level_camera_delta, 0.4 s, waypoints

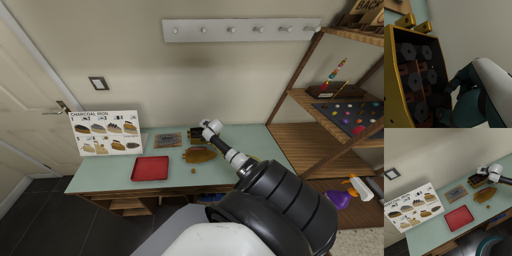R 100 688 647, 24 90 36, -68 -11 72, 11, tips 15 27 124, 16 64 125, 6 44 70, -10 40 62, -21 40 56. Base. Camera 761, 0 72 70, 100 0 0

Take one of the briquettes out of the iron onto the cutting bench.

R562445506500517500489t502514496i501488496m500500496r500500496l500500497 B500500500
